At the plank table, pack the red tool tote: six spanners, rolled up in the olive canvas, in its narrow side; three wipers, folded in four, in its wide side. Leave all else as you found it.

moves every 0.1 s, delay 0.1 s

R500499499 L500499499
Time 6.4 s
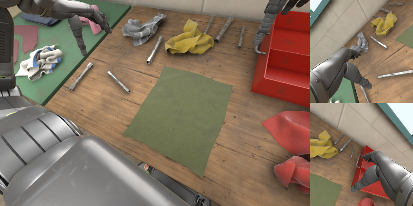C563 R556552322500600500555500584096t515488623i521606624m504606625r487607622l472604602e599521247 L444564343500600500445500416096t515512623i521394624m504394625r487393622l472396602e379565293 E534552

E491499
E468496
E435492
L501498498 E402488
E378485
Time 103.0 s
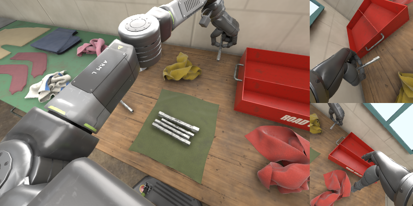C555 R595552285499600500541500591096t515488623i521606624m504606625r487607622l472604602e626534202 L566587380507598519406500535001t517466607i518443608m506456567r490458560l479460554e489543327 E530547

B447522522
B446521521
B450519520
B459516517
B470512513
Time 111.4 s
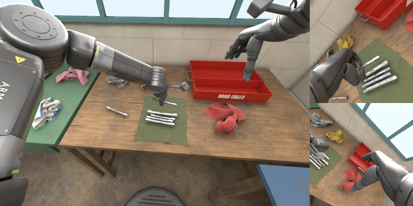C549 R564556336500600500498500600096t515488623i521606624m504606625r487607622l472604602e622546274 L510622357499600490477490403001t518466607i519443608m506456568r490459560l479459554e441528315 E504546

Re500500500 L495515478502498490500e471528503
L494518475503497489500e473529502
L495518477503497490500e480527501
L496518480502498492500
R499498499 L497516486501499495500
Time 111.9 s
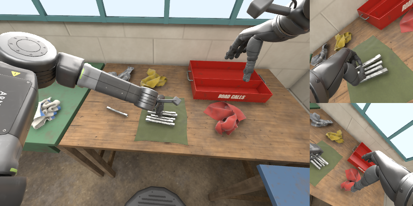C549 R564556336500600500498500600096t515488623i521606624m504606625r487607622l472604602e622546274 L508630346516599495481498402001t518466607i519443608m506456568r490459560l479459554e428541316 E504546

L498514491501499497500i501504498m500500499
L499512495i501503499
L499510497m500499500
L498507499t499497499i500503498m500500501l500500501
L499505499
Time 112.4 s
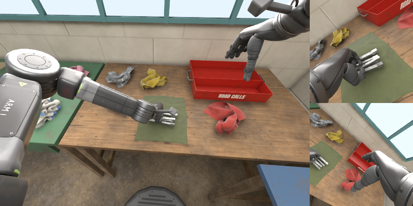C549 R564555336500600500498500600096t515488623i521606624m504606625r487607622l472604602e622546274 L508637342521598496482500402001t518466607i519443608m506456567r490459560l479459554e425549316 E504546

L499502500
L499501499
hold
hold
hold
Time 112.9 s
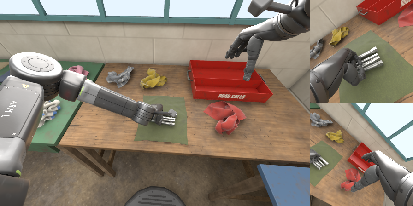C549 R564555336500600500498500600096t515488623i521606624m504606625r487607622l472604602e622546274 L508639342521598496482500402001t517466607i518443608m506456568r490459560l478459555e425551316 E504546

hold
L499500500
hold
L499500499
hold
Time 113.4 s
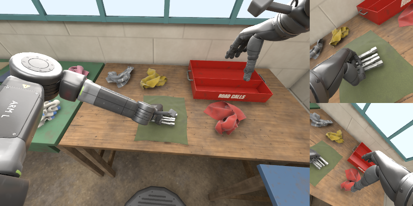C549 R564555336500600500498500600096t515488623i521606624m504606625r487607622l472604602e622546274 L508639342521598496482500402001t517466607i518443608m506456568r490459560l478459555e425551316 E504546

hold
Lt500498499
Lt500499500i500501500
Lt500501500i500499500
Lt500502500
